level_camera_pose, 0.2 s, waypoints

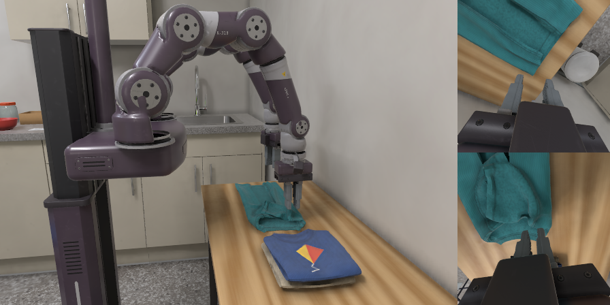R 176 357 858, 1 100 0, 99 -1 14, 14. L 162 329 1190, 0 100 -1, -46 0 89, 36. Base. Camera 421, 0 23 97, 100 1 0
R544589464501600500599499514014 L541582547500600499454500589036 B500500500

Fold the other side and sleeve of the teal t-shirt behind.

R535588463501600500599499514014 L540582547500600499454500589036
